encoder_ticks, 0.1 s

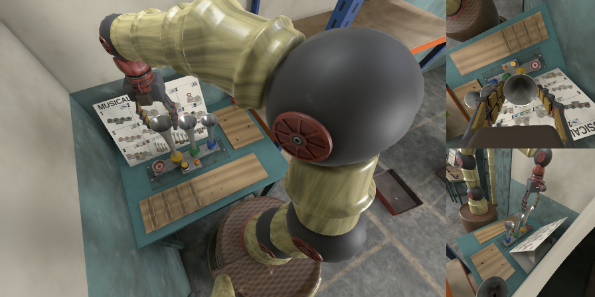R joints -25 -4 19 94 0 71 -138, 475 206 292, 0 0 -100, 30 95 0, 74. Torso joints 104. Camera 37 168 779, 47 -20 -86, -39 -92 0
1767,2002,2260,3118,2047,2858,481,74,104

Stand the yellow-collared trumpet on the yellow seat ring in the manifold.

1771,1995,2263,3126,2050,2850,811,68,104
